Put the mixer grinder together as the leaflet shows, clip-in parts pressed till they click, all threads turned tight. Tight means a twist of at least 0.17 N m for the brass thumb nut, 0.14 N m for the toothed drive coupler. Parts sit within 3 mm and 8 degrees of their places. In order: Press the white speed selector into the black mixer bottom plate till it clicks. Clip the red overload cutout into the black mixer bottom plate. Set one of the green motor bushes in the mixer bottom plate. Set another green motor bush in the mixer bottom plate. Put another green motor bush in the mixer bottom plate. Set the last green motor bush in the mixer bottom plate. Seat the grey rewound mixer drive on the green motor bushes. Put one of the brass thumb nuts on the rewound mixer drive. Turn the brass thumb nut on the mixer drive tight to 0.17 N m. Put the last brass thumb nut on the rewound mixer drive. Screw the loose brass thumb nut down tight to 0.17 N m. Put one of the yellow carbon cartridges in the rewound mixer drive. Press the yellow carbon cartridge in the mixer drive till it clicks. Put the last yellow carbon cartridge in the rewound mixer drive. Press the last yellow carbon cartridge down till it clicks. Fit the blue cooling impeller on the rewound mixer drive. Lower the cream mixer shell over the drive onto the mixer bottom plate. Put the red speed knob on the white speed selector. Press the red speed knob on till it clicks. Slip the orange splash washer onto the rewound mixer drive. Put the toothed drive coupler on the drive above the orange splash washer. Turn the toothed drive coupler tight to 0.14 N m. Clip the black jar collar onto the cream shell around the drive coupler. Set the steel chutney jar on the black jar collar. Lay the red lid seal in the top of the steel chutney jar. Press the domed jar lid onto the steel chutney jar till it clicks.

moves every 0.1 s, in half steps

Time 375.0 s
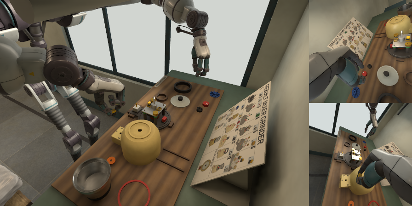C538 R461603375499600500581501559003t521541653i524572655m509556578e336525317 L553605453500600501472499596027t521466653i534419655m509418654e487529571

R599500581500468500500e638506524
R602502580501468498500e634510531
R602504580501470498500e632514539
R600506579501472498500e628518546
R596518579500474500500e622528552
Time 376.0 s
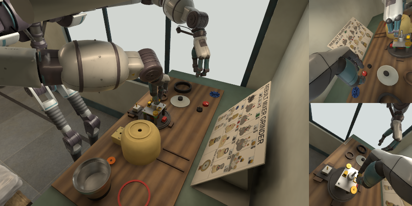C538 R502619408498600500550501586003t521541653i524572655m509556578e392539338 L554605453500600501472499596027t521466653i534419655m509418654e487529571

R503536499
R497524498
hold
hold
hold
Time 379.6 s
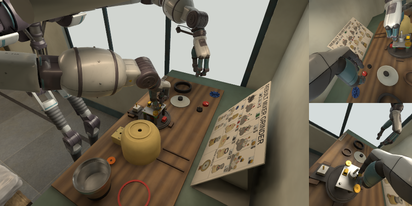C538 R502625408500600500561500579003t522540653i524571655m509556578e392540337 L553605453500600501472499596027t521466653i534419655m509418654e487529571

hold
hold
Ri501489497
hold
Rt501506498i501494498
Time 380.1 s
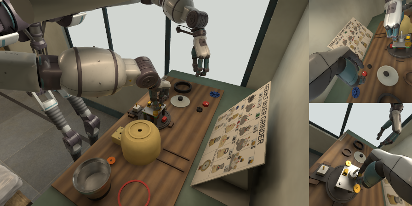C538 R502625408500600500561500579003t522541653i524572655m509556578e392540337 L553605453500600501472499596027t521466653i534419655m509418654e487529571

Rt500499500i500500499
hold
Rt500499500i500501500
hold
Rt500499500i500501500
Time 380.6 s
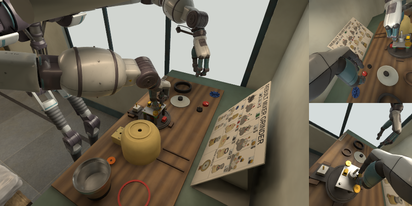C538 R502625408500600500561500579006t521538653i524573655m509556578e392540337 L553605453500600501472499596027t521466653i534419655m509418654e487529571

Rt500495500i499505500m500500501
Ri499506500m500500502
Rt500497500m500499505
Rt500501500i500503500m500498510
R499494502t500502500m500499505e502490501
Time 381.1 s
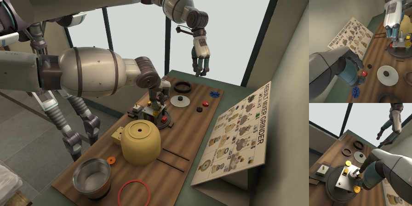C538 R502625408500600500561500579012t521534653i523580655m509554586e392540337 L553605453500600501472499596027t521466653i534419655m509418654e487529571

R499484502t500502500m500498506e500484500
R498474499m500499504e498482499
R498472495m500499504e495486497
R498478495m500500503
Rm500501502
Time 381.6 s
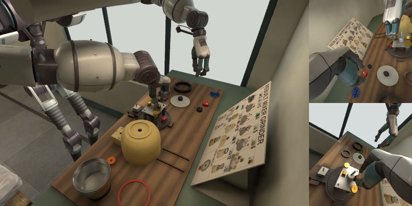C538 R502619407500600500561500579010t521536653i524580655m509553592e391536337 L553605453500600501472499596027t521466653i534419655m509418654e487529570

Rm500501502
Rm500501501
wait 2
Rt500502500i500498500
Rt500506500i500495500
Ri500495500
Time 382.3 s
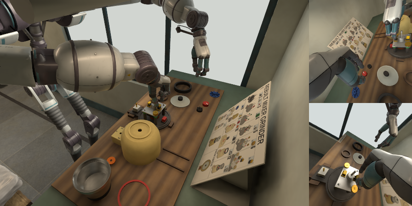C538 R502619407500600500561500579008t521538653i524578655m509554593e391536337 L553605453500600501472499596027t521466653i534419655m509418654e487529570

Rt500505500i501495500
Rt500505500i501495500
Rt500505500i501495500
Rt500505500i500495500
Rt500505500i500495500
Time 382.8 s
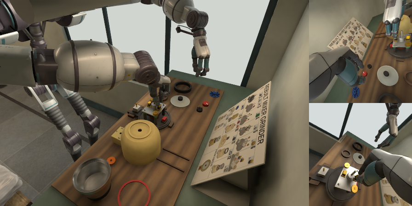C538 R502619407500600500561500579000t522546653i525570655m509554593e391536337 L553605453500600501472499596027t521466653i534419655m509418654e487529570

Rt500505500i501495500
Rt500505498i501495498
Rt502520493i504480492m500500497
Rt503527489i505473488m500499496
Rt502519493i503480493m500500496
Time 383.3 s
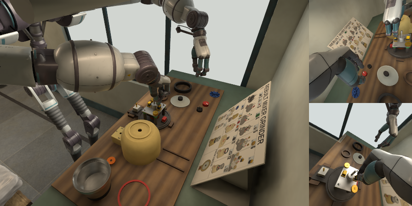C538 R502619407500600500561500579000t522551653i527565655m509554591e391536337 L553605453500600501472499596027t521466653i534419655m509418654e487529570

Rt501510496i501489496m500500496
Rt500502499i499497499m500500496
Rt499501499i496500499m500500496
R499502497t499501499m500500496
R499502493m500501497
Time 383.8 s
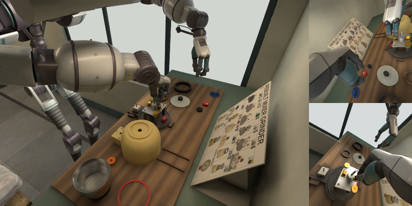C538 R502619407500600500561500579000t521550653i526566655m509554584e391536337 L553605453500600501472499596027t521466653i534419655m509418654e487529570

R501504489m500501500
R500504491i500498500
R498504495m500500502
R499500497
hold
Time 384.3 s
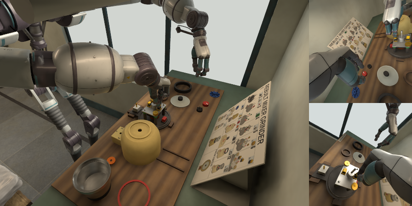C538 R502620405500600500561500579000t521549653i526566655m509555584e390537336 L553605453500600501472499596027t521466653i534419655m509418654e487529570

hold
R500502500i500498499
R498504499
hold
R499506497t501503499
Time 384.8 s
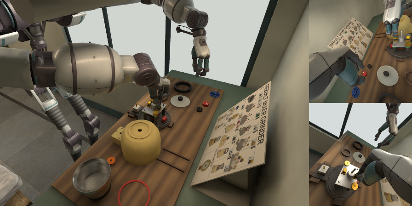C538 R502620405500600500561500579000t521549653i526566655m509555585e390537336 L553605453500600501472499596027t521466653i534419655m509418654e487529571

R499508497
R498512499
R498514499
R498518499
R499524497
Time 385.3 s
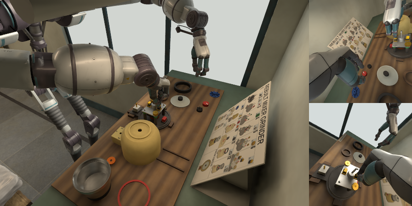C538 R502621406500600500561500579000t521550652i526566655m509555585e390538336 L553605453500600501472499596027t521466653i534419655m509418654e487529570

R500530496
R499536493
R499542493e505510503
R498548492
R498550492
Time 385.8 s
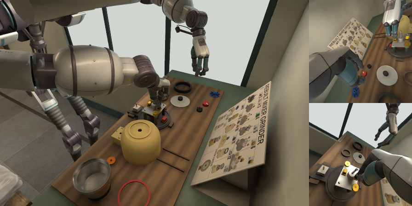C538 R502622407502600501561498579000t521549652i526565655m509555585e390539336 L552605454500600501472499596027t521466653i534419655m509418654e487529570

R497552489t500503499
hold
Rt500503499
hold
Ri500501500
R495544488
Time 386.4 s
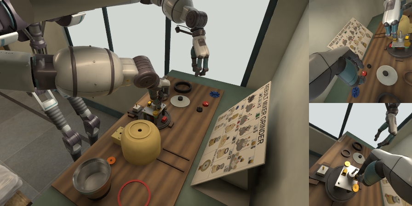C538 R502622407502600502561497579000t521548652i526564654m509555585e390540336 L552605454500600501472499596027t521466653i534419655m509418654e487529570

R495532488t500503499
R497518489
R498506492i500499500
R498500492
R498500495t502518493i503480492m500500501
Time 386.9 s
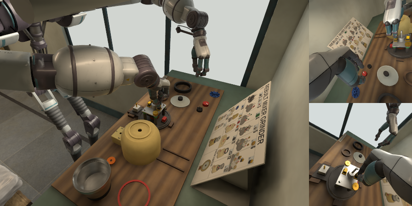C538 R502621405500600500561499579000t520550652i526567655m509555585e390539336 L553605453500600501472499596027t521466653i534419655m509418654e487529571

Rt505535483i507463481m500500499
Rt507540478i508459475m500500496
Rt505532483i505467481
Rt506524488i506474487m500500496
Rt506517492i505481491m500500497
